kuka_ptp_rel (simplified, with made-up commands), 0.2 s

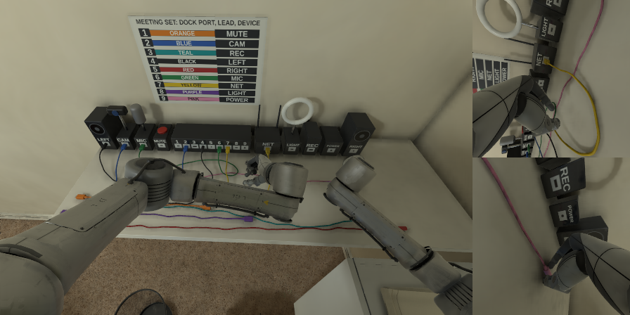R joints 14 40 -30 104 -10 -83 26, 598 -453 14, -2 -64 -77, 100 -4 0, 7, tips 16 34 134, 17 67 135, 7 47 80, -11 43 71. L joints 62 8 -87 92 16 -112 68, 581 -41 46, 12 63 -77, -98 19 0, 8, tips 16 -33 134, 17 -68 136, 7 -47 80, -11 -44 71. Torso joints 884. Base. Head 0 47. Camera 135 -2 632, 68 0 -73, 0 -100 0

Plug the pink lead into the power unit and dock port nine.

R: PTP_REL {A1 0.05, A2 -0.02, A3 -0.01, A4 -0.08, A5 -0.10, A6 0.00, A7 0.05}
R: GRIP(4.1)
R: SET_thumb({thumb_x 0.2, thumb_y 3.2, thumb_z -0.1})
R: SET_index({index_x 1.0, index_y -3.0, index_z -0.1})
L: PTP_REL {A1 0.02, A2 -0.02, A3 0.01, A4 -0.09, A5 0.03, A6 0.06, A7 -0.03}
